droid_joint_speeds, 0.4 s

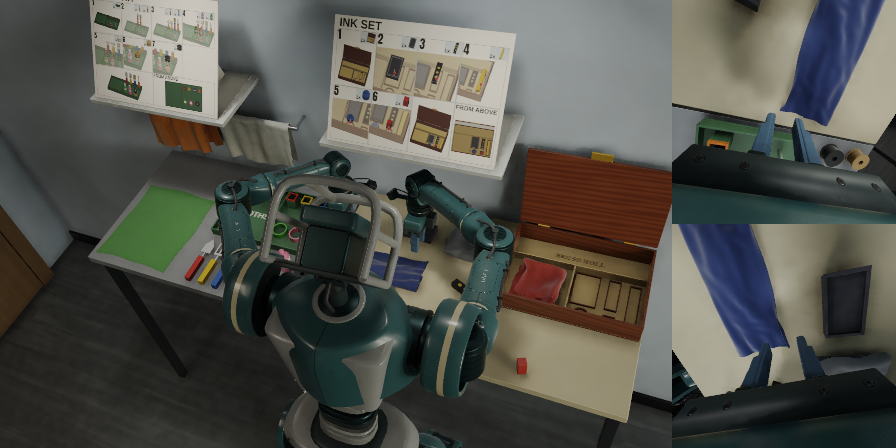R joints 78 1 -91 56 89 -85 -34, 507 31 72, -14 4 -99, 99 -1 -14, 35. L joints 83 41 -97 79 96 -81 -49, 505 235 84, -14 -9 -99, -99 -7 15, 25. Torso joints 430. Base. Camera -568 -419 1512, 56 36 -75, 39 -91 -15

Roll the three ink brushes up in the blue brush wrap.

[0.01, 0.01, 0.00, 0.03, -0.01, 0.00, 0.03, 0.68, 0.01, 0.02, 0.01, 0.03, -0.01, 0.00, 0.01, 0.78, 0.000, 0.000, 0.000, 0.000]
